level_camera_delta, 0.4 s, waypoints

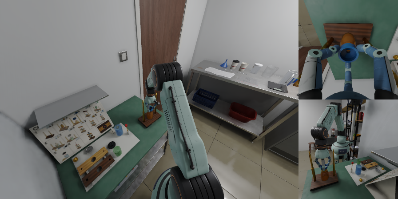R 7 636 638, -1 100 1, -97 -1 -23, 47, tips 0 -31 146, 28 16 146, -26 15 146. Base. Camera 781, 0 64 77, 100 0 0

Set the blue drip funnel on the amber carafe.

R499502501500500500486t500509497i488492496m513494496
